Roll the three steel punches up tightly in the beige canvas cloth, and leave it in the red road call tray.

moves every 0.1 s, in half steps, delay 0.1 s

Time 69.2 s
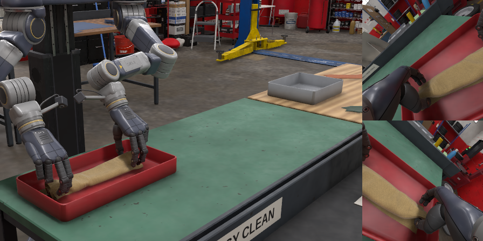C518 R422619493500600500573500432040t515519624i523574625m506575625r490540566l478539559e347591560 L460618534500600500427500568041t515481625i524425626m506425625r490459564l479461559e478570622

R494442508l501500501 L493442510
R492426511 L489428512r500501501
R488420513e488464476 L489420512
R486420515e488460476 L489420514
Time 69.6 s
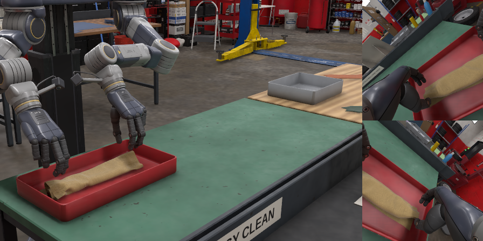C518 R421606495500600499573499432040t515519624i523574625m506574625r490540566l479539560e345587557 L459605535500600500427500568041t515481625i524425626m506425625r490460566l478461559e480566621

R488426513e491464478 L489426514
R490436513 L489436512
R492446511 L491446508e499470492
R494456508 L491456508e500470493
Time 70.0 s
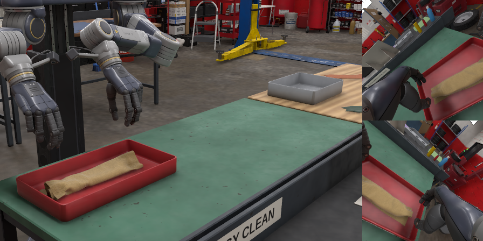C518 R418591497500600499573499432040t515519624i523574625m506574625r490540566l479539560e343580553 L456590537500600500427500568041t515481625i524425626m506425625r490460566l478461559e480559619

R496474505 L497474508e501486498
R499490504 L499492504
hold
hold
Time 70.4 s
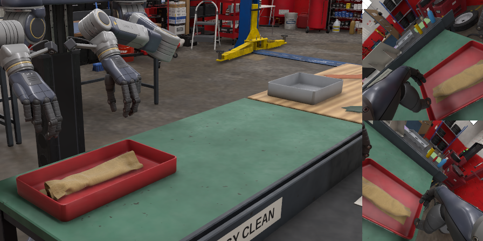C518 R417586498500600500573499432040t515519624i523574625m506574625r490540566l479539560e343576551 L456586538500600500427500568041t515481625i524425626m506425625r490460566l478461559e480556619

hold
hold
hold
R501498506 L501498506
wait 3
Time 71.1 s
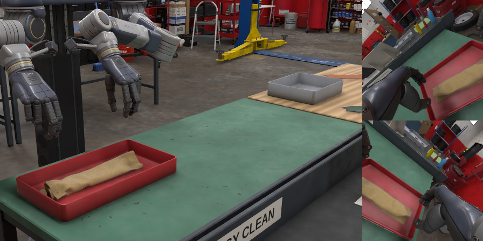C518 R418586498500600500573499432040t515519624i523574625m506574625r490540566l479539560e343577551 L456586538500600500427500568041t515481625i524425626m506425625r490460566l478461559e481556619

hold
hold
hold
hold
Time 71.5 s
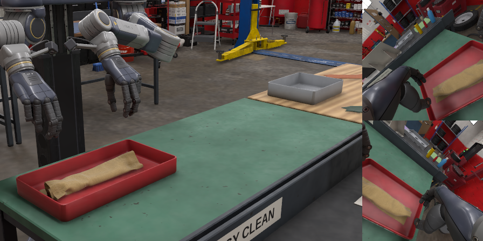C518 R418586498500600500573499432040t515519624i523574625m506574625r490540566l479539560e343577551 L456586538500600500427500568041t515481625i524425626m506425625r490460566l478461559e481556619

hold
hold
hold
hold
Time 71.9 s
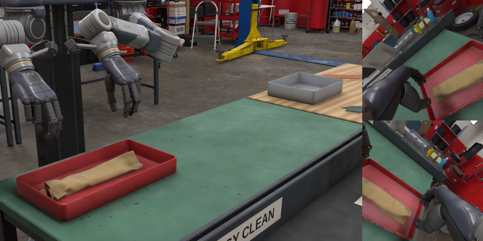C518 R418586498500600500573499432040t515519624i523574625m506574625r490540566l479539560e343577551 L456586538500600500427500568041t515481625i524425626m506425625r490460566l478461559e481556619

done
